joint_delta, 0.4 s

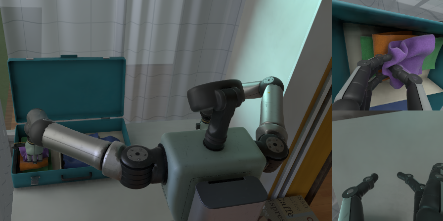R joints 105 31 -127 96 -67 1 -28, 564 -258 145, 8 -18 -98, -100 -1 -8, 43, tips 0 -31 145, 23 100 131, 0 30 147, -23 101 130. L joints 90 56 -124 58 -47 11 -79, 612 585 75, 22 7 -97, 97 1 22, 4, tips 0 9 144, 23 1 143, 0 -13 148, -23 0 144. Torso joints 785. Base. Camera -670 447 1320, 76 -28 -59, -26 -96 13

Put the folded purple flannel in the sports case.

R500500500500500500500501t500499500i500503498m500500500r500501499 L503483493477475522493509t500509502i500485504m500500498r500482503 B500500500
